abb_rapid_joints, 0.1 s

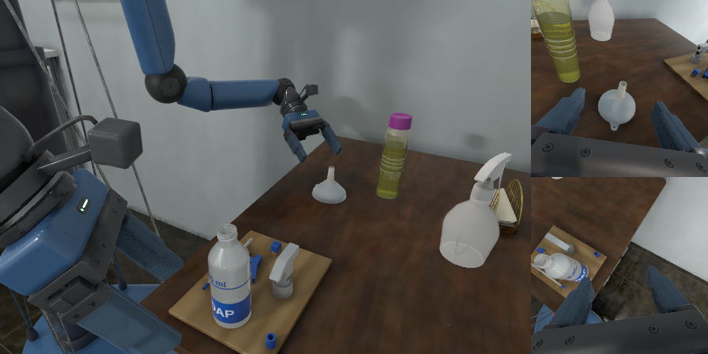R joints 14 6 115 28 -97 135, 533 -218 204, 44 37 -82, 65 -76 0, 76. L joints 55 0 87 62 -87 87, 448 393 92, 73 -49 -47, -56 -83 0, 94. Torso joints 693. Base. Camera 721 -364 444, -44 77 -47, 87 49 0
T_ROB_R: MoveAbsJ [13.5,5.6,114.7,27.7,-97.1,135.4], vmax, fine, tool0;
T_ROB_R: g_MoveTo 76.0;
T_ROB_L: MoveAbsJ [54.6,0.0,86.6,62.0,-86.8,87.4], vmax, fine, tool0;
T_ROB_L: g_MoveTo 94.0;
Set_torso [692.8];
Set_base [0.0,0.0,0.0];

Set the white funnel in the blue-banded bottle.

T_ROB_R: MoveAbsJ [13.5,6.0,115.3,27.8,-98.0,135.9], vmax, fine, tool0;
T_ROB_L: MoveAbsJ [54.5,-0.2,87.7,61.9,-87.3,88.4], vmax, fine, tool0;
Set_torso [667.6];
Set_base [-0.1,-0.2,0.0];
